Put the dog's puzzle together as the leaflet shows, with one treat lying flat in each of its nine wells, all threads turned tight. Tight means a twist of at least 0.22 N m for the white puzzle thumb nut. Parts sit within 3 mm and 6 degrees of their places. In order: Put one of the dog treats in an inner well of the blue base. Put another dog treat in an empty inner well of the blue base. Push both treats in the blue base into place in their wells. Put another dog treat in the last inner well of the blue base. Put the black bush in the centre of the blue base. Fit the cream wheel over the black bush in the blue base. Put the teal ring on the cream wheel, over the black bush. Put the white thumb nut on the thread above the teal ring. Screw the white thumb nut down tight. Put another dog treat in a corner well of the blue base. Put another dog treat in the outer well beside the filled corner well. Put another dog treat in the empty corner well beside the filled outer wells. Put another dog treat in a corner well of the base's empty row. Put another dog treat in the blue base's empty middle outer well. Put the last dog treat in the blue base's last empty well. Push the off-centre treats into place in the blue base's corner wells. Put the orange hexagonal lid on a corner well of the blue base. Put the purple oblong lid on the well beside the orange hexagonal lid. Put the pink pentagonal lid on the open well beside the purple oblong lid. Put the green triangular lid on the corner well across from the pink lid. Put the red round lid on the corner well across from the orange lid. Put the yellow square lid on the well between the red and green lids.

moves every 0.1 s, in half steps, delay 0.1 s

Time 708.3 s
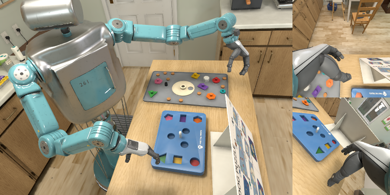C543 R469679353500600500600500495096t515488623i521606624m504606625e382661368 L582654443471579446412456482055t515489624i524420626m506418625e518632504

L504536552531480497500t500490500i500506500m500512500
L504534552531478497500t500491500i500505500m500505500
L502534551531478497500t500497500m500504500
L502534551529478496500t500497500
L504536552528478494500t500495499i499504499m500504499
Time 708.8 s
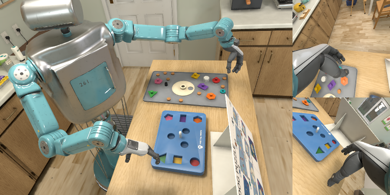C543 R469679353500600500600500495096t515488623i521606624m504606625e382661368 L583664458482592466418466454029t515475624i524432626m506431625e517633507

L505538553526476493500t500498500i500501500m500501500
L504542552528476491500
L503548554528476491500
L504554555526476490500i500499500
L505568558523478491500
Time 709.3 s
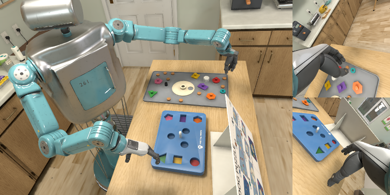C543 R469679353500600500600500495096t515488623i521606624m504606625e382661368 L585675473493599487429486431025t515473624i524434626m506433625e516636510

L504580555518482491500
L503592547509490495500
L503594534504496498500
L502586520
L501570511
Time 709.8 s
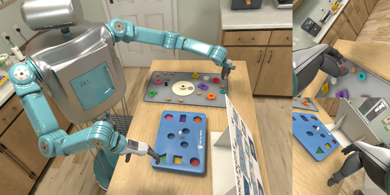C543 R469679353500600500600500495096t515488623i521606624m504606625e382661368 L586697486500600500438500421025t515473624i524433626m506433625e513643511

L500542503
hold
hold
hold
L497520500501500498500
